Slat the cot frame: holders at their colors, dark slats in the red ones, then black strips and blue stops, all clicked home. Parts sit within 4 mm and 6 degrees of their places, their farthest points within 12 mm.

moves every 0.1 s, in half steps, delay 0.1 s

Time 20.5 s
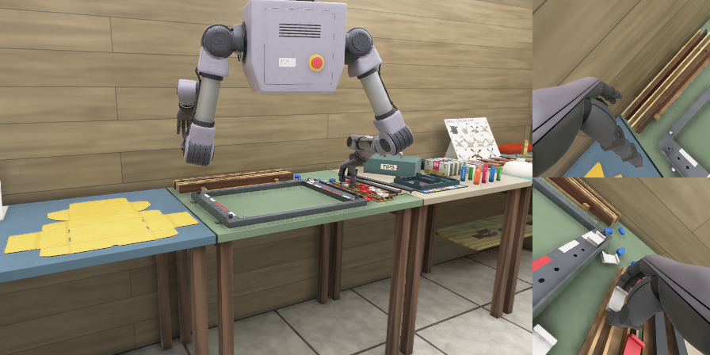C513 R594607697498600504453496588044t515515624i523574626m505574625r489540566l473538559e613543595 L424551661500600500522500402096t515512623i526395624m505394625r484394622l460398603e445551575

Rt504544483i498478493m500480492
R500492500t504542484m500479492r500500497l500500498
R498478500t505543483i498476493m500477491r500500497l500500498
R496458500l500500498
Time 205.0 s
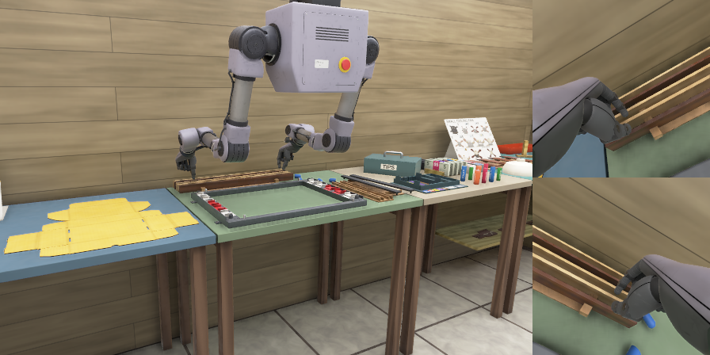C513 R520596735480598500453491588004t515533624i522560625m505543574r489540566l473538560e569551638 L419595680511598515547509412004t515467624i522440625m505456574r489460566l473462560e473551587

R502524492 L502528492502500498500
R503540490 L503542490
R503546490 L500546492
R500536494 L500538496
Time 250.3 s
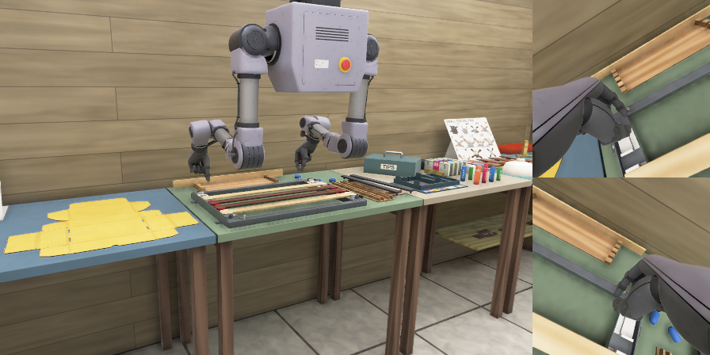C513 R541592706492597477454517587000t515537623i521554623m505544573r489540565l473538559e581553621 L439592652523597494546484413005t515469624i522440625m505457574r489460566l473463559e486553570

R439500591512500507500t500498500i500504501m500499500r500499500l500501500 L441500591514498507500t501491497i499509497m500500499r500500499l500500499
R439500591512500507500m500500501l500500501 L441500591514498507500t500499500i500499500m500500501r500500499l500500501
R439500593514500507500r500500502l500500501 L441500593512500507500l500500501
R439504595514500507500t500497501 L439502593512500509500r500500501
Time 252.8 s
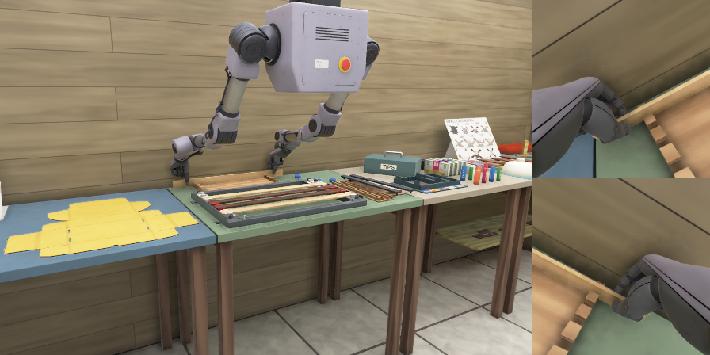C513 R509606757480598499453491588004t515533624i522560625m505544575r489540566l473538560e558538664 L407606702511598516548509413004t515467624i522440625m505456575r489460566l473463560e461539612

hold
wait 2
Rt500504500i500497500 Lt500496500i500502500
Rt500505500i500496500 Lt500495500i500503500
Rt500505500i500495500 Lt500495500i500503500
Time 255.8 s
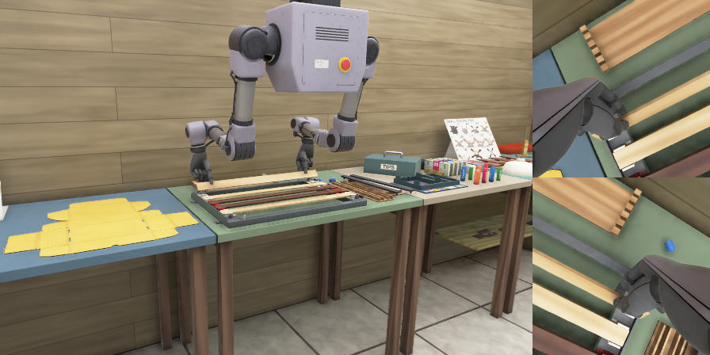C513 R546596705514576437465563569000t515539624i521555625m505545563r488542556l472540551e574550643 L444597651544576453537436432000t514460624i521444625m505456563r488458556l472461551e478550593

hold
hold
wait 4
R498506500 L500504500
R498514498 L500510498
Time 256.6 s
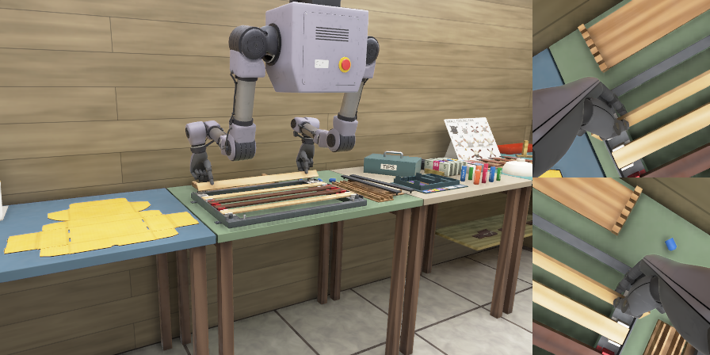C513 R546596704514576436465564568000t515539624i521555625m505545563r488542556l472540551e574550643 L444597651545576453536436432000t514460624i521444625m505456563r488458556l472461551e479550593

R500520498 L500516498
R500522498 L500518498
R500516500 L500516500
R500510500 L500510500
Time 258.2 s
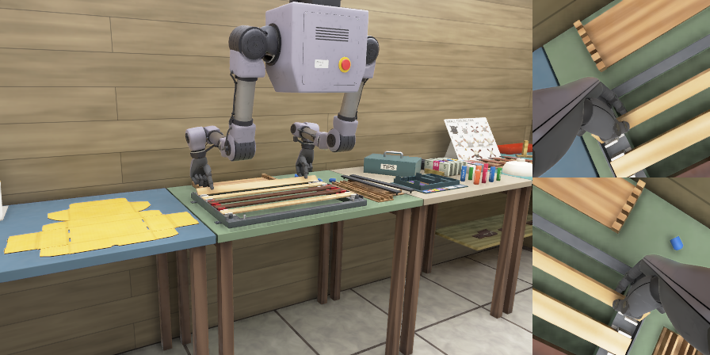C513 R545603705513577438464562569000t514536624i521558626m505545563r488542556l472540551e575550643 L443603652544577454536438430000t514463624i521441625m505456563r488458556l473461551e478550593

R502512496520500509500t501488500i501511499m500500506r500499505l500499504 L504510496520500509500t501513500i501488500m500500506r500501505l500501505
R502508494523500511500t500488500i501512499m500500506r500499505l500499505 L502508494523500511500t500513500i501487500m500500508r500502506l500501506
R502502494525500513500t500489500i501511500m500500506r500499506l500499505 L502504496525500513500t500511500i501489500m500500506r500501506l500501505
R502496496523500513500t500492500m500499505r500499505l500499504 L502496496523500513500t500507500i500495500m500500505r500500505l500500503
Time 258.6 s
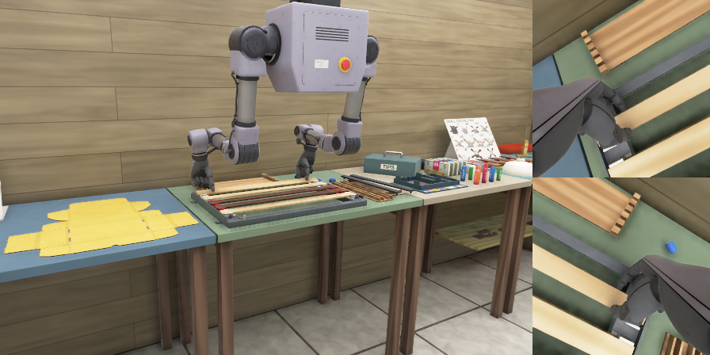C513 R546605705507586450459548577018t515524624i523570625m505545569r488541561l473538556e578552636 L443605651538586466540452422019t515477624i523428625m505457570r489460562l473462557e482552585

R500492500521500511500m500499504r500499504 L500490498521500511500l500500502
R500486502516500509500t500498500 L500486500516500507500
R500484498508500504500 L500484500
R502486498 L502488500502500502500
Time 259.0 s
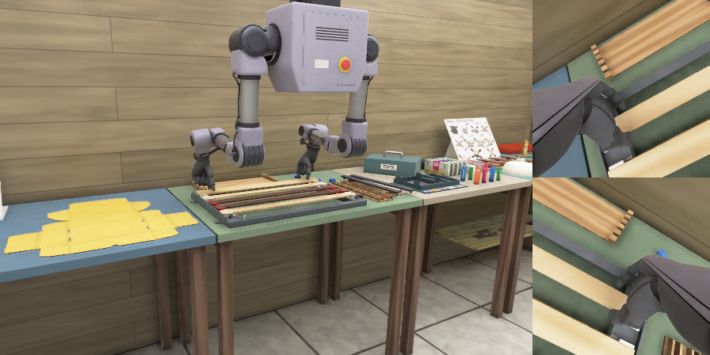C513 R546603705500592462456535583026t515518624i523574626m505543574r489540566l473538559e583553628 L443603651531592477543465417026t515482624i523425625m505457574r489460566l473462559e486553578

R500490498 L502492498
R502496494 L504496492
R505500490 L503498490
R507500490 L503500490
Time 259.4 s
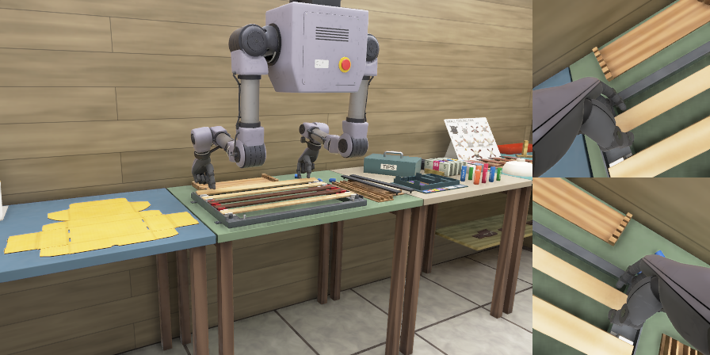C513 R546601704500592462456534583026t515518624i523574626m505543574r489540566l473538559e583553627 L444601651531593478543466416026t515482624i523425625m505457574r489460566l473462559e487553577

R504500492 L504502492
R504502492 L504502494
L502500494
hold
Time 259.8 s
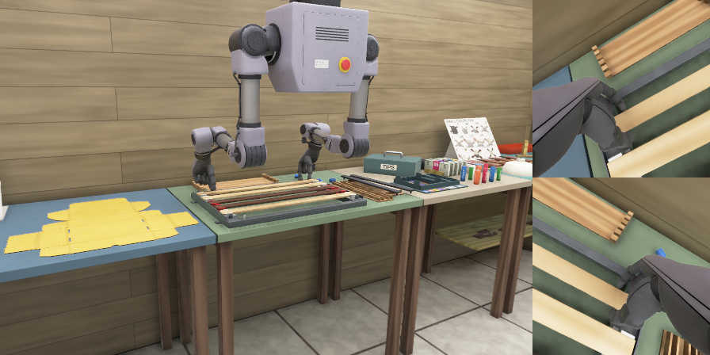C513 R547602702500592462456534583026t515518624i523575626m505543574r489540566l473538559e584553625 L445601649531593478543466416026t515482624i523425625m505457574r489460566l473462559e488553575

R498498504 L500498502
R498496506 L498496506
R496494508 L496496508
L498498506
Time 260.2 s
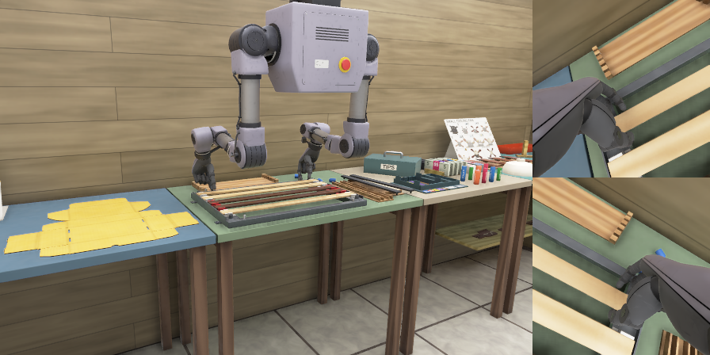C513 R547601703500592462456534583026t515518624i523575626m505543574r489540566l473538559e584553625 L445601649531593478543466416026t515482624i523425625m505457574r489460566l473462559e488553575

hold
L500500500
hold
hold
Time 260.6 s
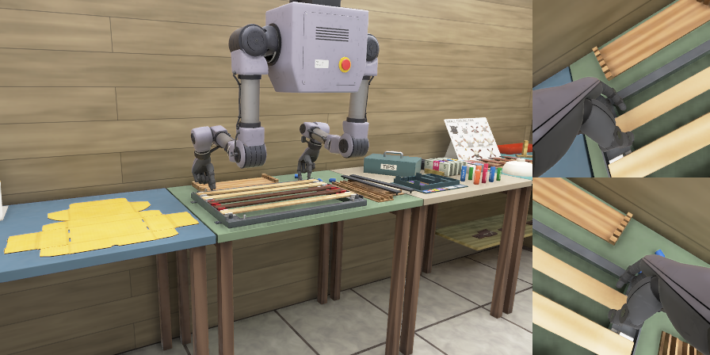C513 R546601703500592462456534583026t515518624i523575626m505543574r489540566l473538559e584553626 L444601650531593478543466416026t515482624i523425625m505457574r489460566l473462559e488553576

hold
R500490502502500502500
R498480504504500502500
R498472504506500502500
R498470504
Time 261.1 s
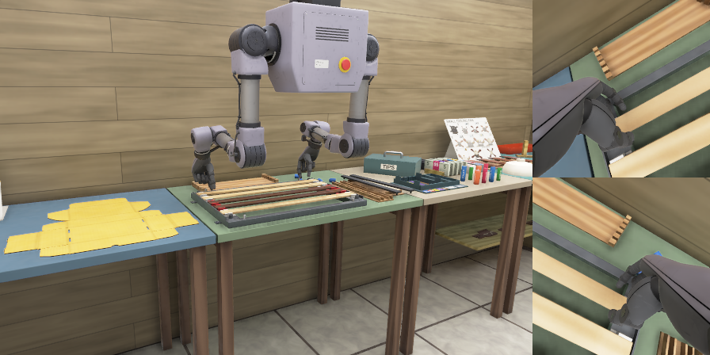C513 R546599704500593463456533583026t515518624i523575626m505543574r489540566l473538559e584553626 L444601650531593478543466416026t515482624i523425625m505457574r489460566l473462559e488553576

R500480502
hold
hold
hold
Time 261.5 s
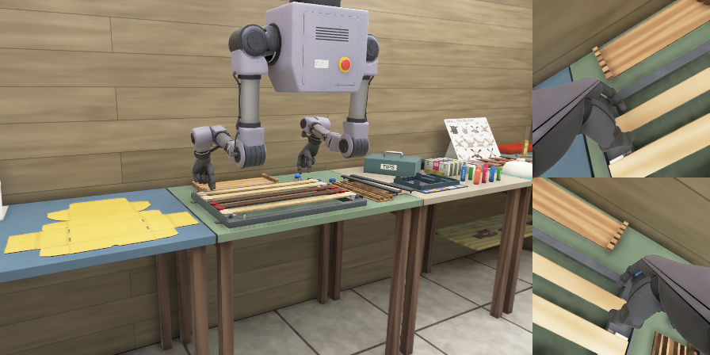C513 R546595704499594465456531584026t515518624i523575626m505543574r489540566l473538559e584553626 L444601650531593478543466416026t515482624i523425625m505457574r489460566l473462559e488553576

Rt500499500i500502500m500500501
Rt500493502i501509502m500501512
Rt500482502i502516502m500515535
Rt500475499i502524499m500537546
Rt500478497i502521497m500557536
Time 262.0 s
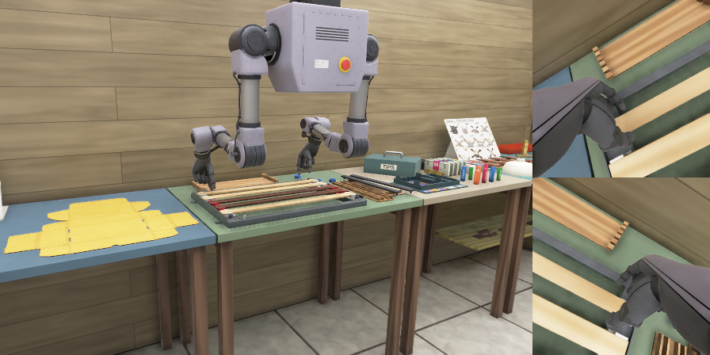C513 R546595704499594465456531584048t515505626i524588628m505549600r489540566l473538559e584553626 L444601650531593478543466416026t515482624i523425625m505457574r489460566l473462559e488553576

Rm500546516
Rm500528502
hold
Ri500501500
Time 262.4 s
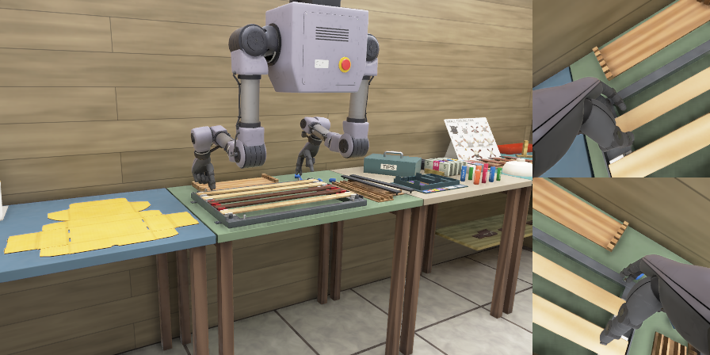C513 R546595704499594465456531584096t515488623i526605625m505604626r489540566l473538559e584553626 L444601650531593478543466416026t515482624i523425625m505457574r489460566l473462559e488553576

R504498500502496502500t500503501i499495501m500495500 L500498500
R514496501502492502500t500506501i499491501m500491500 L500494502502500500500
R530492500504482502500t500509501i499489500m500489500 L498486504504500500500
R544488500506472504500t500510500i499493499m500489500 L496476504506500502500
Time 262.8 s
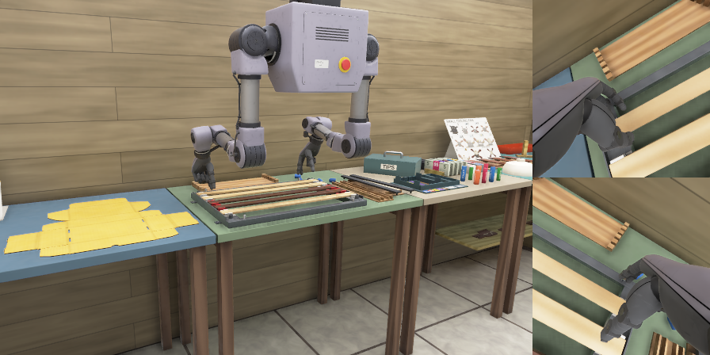C513 R548594704499594466452530582090t515493624i525597627m505599625r489540566l473538559e586553626 L444600650531593479543466416026t515482624i523425625m505457574r489460566l473462559e488553576

R554486499506466506500t500510500i499493499m500489500 L494468502506500504500
R560488499506464506500t500510500i499492500m500489500 L490462499506500506500
R560490499506462506500t500511500i499490500m500489500 L486460499506500508500
R560492499506462508500t500511500i499490500m500489500 L484458499506500508500
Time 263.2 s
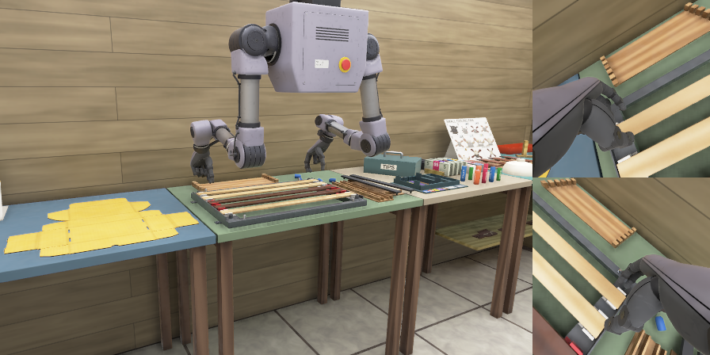C513 R560592705504596471431524569065t515506624i524586625m505585625r489540566l473538559e605551629 L442593651527595483544472415026t515482624i523425625m505457574r489460566l473462559e487553575

R560496499506464508500t500511500i499490500m500489500 L484460497504500508500
R560498499506464506500t500510500i500495500m500495500 L482458497504500508500
R558500501506464506500t500503500i500495500m500496500 L484458497506500508500
R560500501506462506500t500503500i500496500 L484458499506500506500
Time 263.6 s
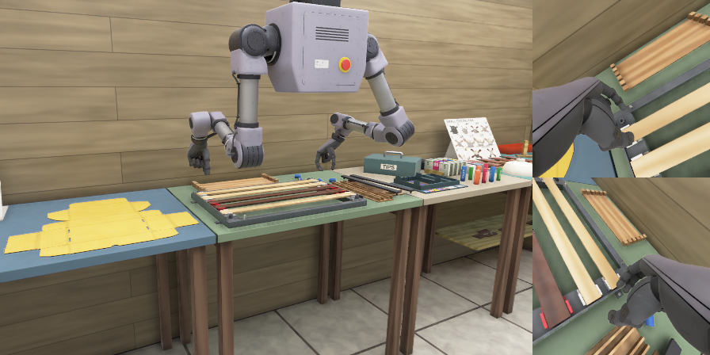C513 R571591704506597476416518551043t515517624i523576625m505574625r489540566l473538559e629541635 L439585650522596486546477414026t515482624i523425625m505457574r489460566l473462559e486553574

R560500499506462508500i500498500 L484458497504500506500
R560498499506462508500t501513498i500494499m500494498r500500498l500500499 L484458497504500508500
R560500499506464506500t500502500i500499500m500501500r500500501l500500501 L484458497506500508500
R562500499508464506500m500502500r500500501l500500501 L484458497506502508500
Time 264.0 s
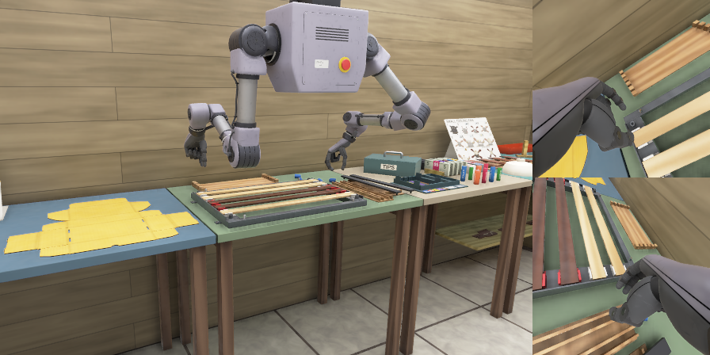C513 R585591705508598483403511523030t515525624i523571625m505569624r489540565l473538559e646526642 L435575650516598490547483413026t515482624i523425625m505457574r489460566l473462559e483553574

R560500499506464506500m500503501 L482458499506502508500
R560500499506462506500 L484458499506500508500
R558502499506462508500 L484458499506500506500
R562506497506462506500 L484458497504500506500
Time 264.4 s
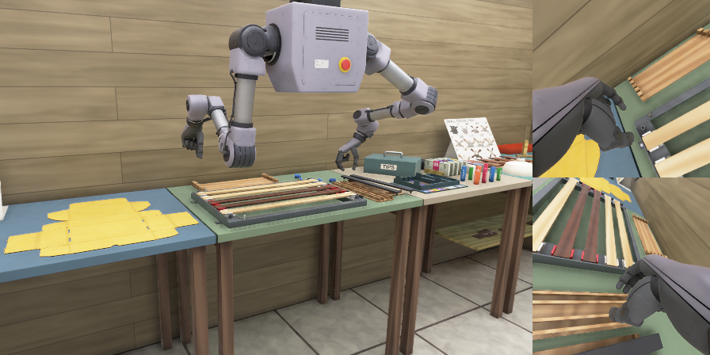C513 R596591705507599489400507500035t515522624i523572625m505573625r489540566l473538560e655512648 L432567650511599493547489412026t515482624i523425625m505457574r489460566l473462559e479553573

R560510499506462506500 L484458497504500508500
R562516499506462506500 L484458497506500508500
R560522499506462506500 L482458497506500508500
R560528499506462506500 L482458497506500508500
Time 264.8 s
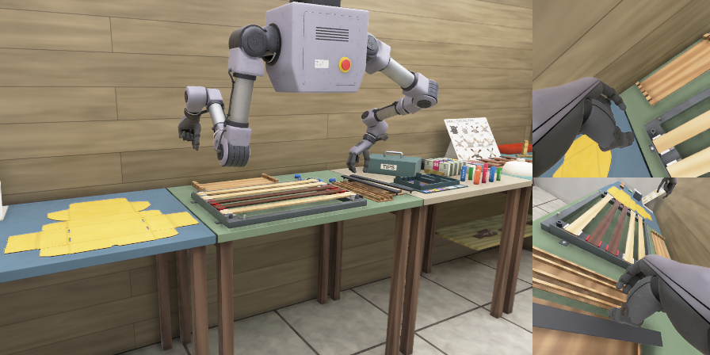C513 R609593705504600495404502473036t515522624i523572625m505572625r489540566l473538560e657506652 L428558649505600497547495412026t515482624i523425625m505457574r489460566l473462559e474552573

R550528499506468504500 L486466499504500506500
R538522498504476502500 L492476498502500504500
R522514499502486502500 L494486498502500502500
hold
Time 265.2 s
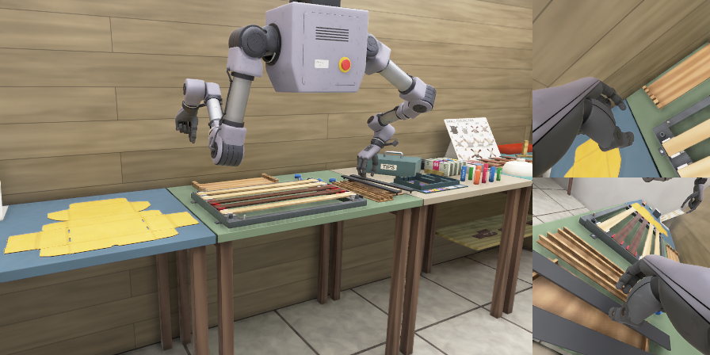C513 R620599705500600500413500451036t515522624i523572625m505572625r489540566l473538560e655510652 L425551649500600500547500412026t515482624i523425625m505457574r489460566l473462559e469551573

L500498500
hold
hold
R500500500
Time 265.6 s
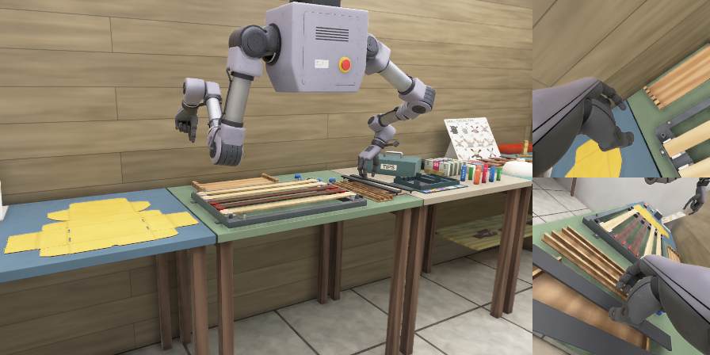C513 R621599705500600500414500450036t515522624i523572625m505572625r489540566l473538560e654511652 L425550649500600500547500412026t515482624i523425625m505457574r489460566l473462559e468551572

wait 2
R500510500
R500520500
R500532500502500500500
R500538500
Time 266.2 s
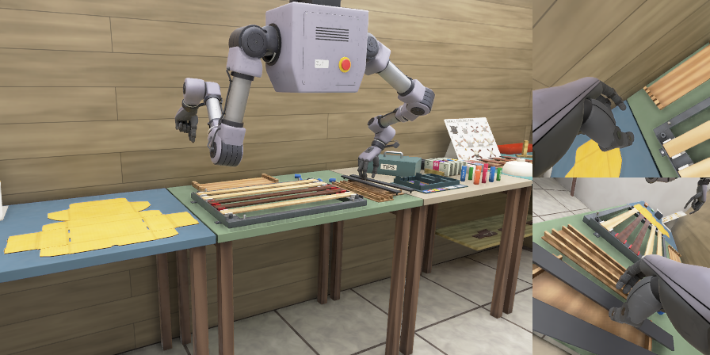C513 R621601705500600500414500450036t515522624i523572625m505572625r489540566l473538560e653513652 L425550649500600500547500412026t515482624i523425625m505457574r489460566l473462559e468551572

R500532498
R500522500
R500510502
hold
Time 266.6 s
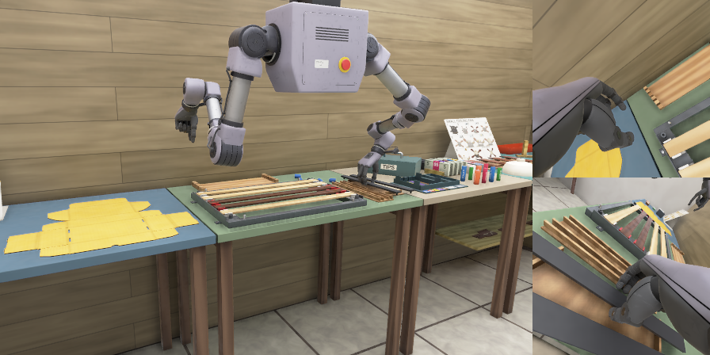C513 R621607705500600500414500450036t515522624i523572625m505572625r489540566l473538560e648520651 L425550649500600500547500412026t515482624i523425625m505457574r489460566l473462559e469551573

hold
hold
Rt500503500i500498500m500498500
Rt500506500i500495500m500495500
hold
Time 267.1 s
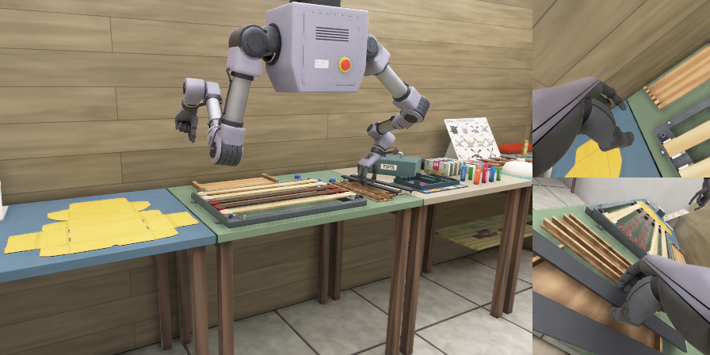C513 R621608705500600501414500450036t515522624i523572625m505572625r489540566l473538560e648520651 L425550649500600500547500412026t515482624i523425625m505457574r489460566l473462559e468551572

Rt500505500i500495500m500495500
Rt500499500i500499500m500498500
Rt502516496i499492498m500493498r500500498l500500499
Rt504533487i499484495m500486494r500500497l500500497
Rt505544479i498478492m500480491r500500497
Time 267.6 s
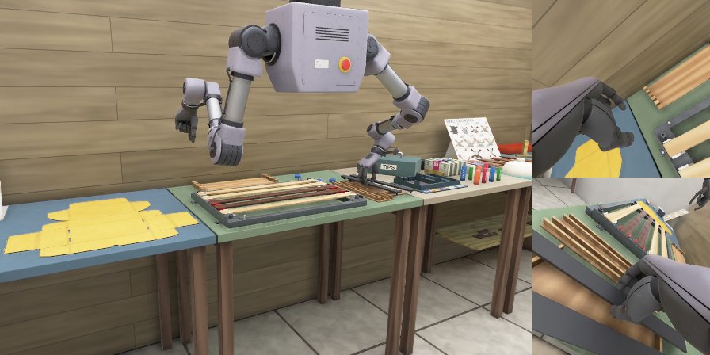C513 R621608705500600501414500450025t515527624i522567625m505567625r489540565l473538559e648520651 L425550649500600500547500412026t515482624i523425625m505457574r489460566l473462559e468551572

Rr500500497l500500497
Ri498476491m500479490r500500497l500500498
Rr500500497l500500498
Rr500500497l500500498
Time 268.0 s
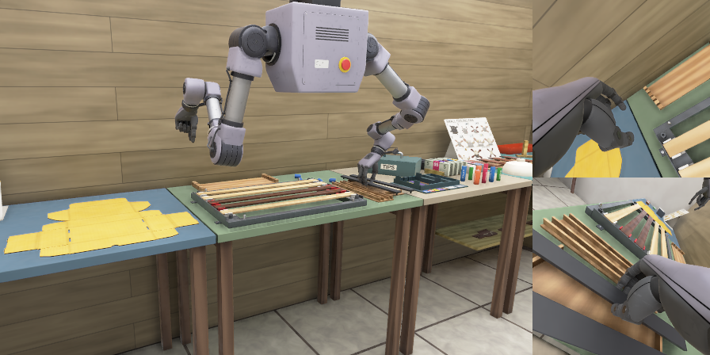C513 R621608705500600501414500450023t514529624i522567625m505567625r489540561l473538556e648520651 L425550649500600500547500412026t515482624i523425625m505457574r489460566l473462559e468551572

hold
R500498500t506541479r500501497l500501498
R502488500
R498476502
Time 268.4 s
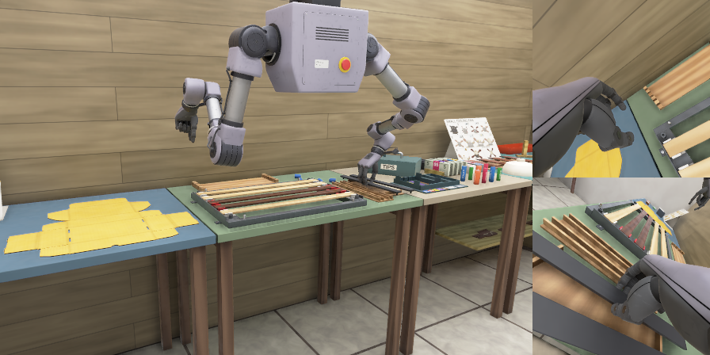C513 R621608705500600501414500450023t514529624i522567625m505567625r488541558l473538553e648520651 L425550649500600500547500412026t515482624i523425625m505457574r489460566l473462559e468551572

R484456505500506500500m500478490r500501499l500501498
R461440510500516500500
R435444515500526500500
R415460520500534500500t507541480r500501499l500501499
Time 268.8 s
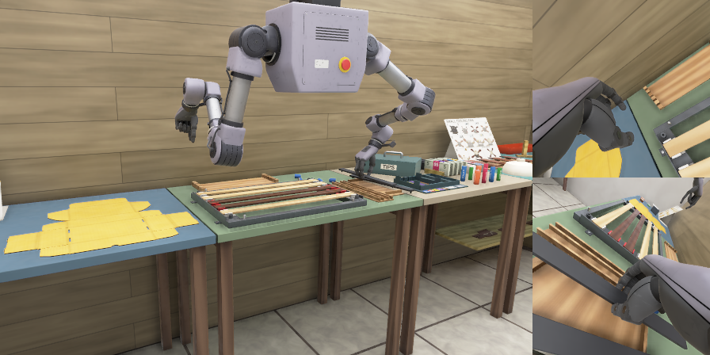C513 R615598706501600501410501456023t514529624i522567625m505567625r488542556l472539551e654512651 L425550649500600501547500412026t515482624i523425625m505457574r489460566l473462559e468551572

R405480521500536502500 L498500500
R403490523500538502500
R403496523500540502500
R405498523502538502500
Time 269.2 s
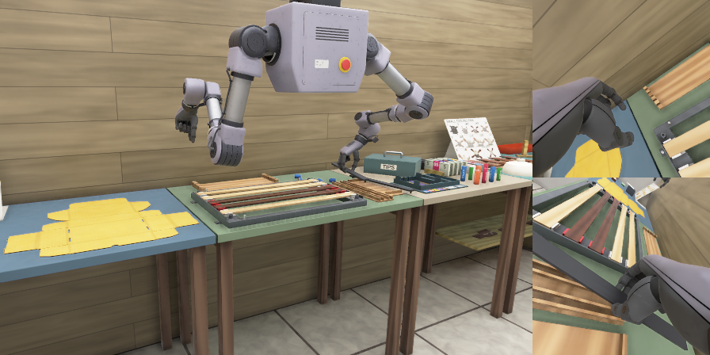C513 R596594711501600500402501482023t514529624i522567625m505567625r488543556l472540551e651516650 L425550649500600500547500412026t515482624i523425625m505457574r489460566l473462559e469551573

R403500523502538500500
R403500523500538500500
R405500523500538500500
R409500523502538500500
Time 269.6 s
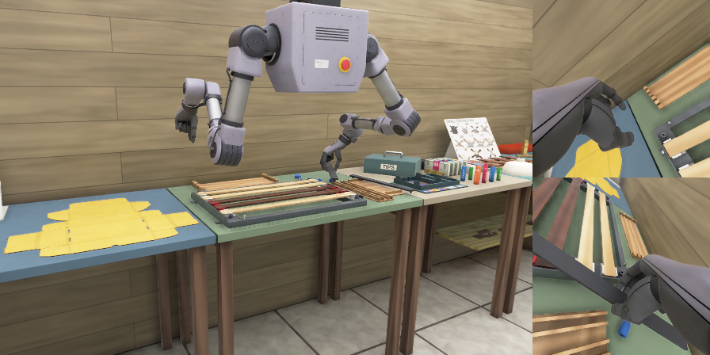C513 R578594715501600500400501506023t514529624i522567625m505567625r488543556l472540551e637533645 L425550649500600500547500412026t515482624i523425625m505457574r489460566l473462559e469551573

R431498516502528500500
R451498509502518500500
R480498505502508500500
R492500502500504500500
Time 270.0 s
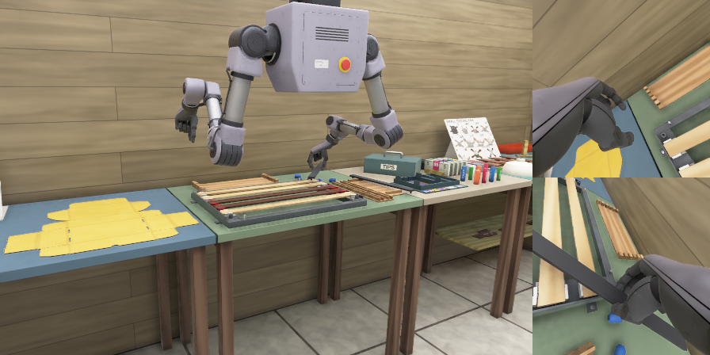C513 R562594719500600501404500528023t514529624i522567625m505567625r488543556l472540551e620544641 L425550649500600500547500412026t515482624i523425625m505457574r489460566l473462559e469551573

hold
hold
B500501501
B498504506
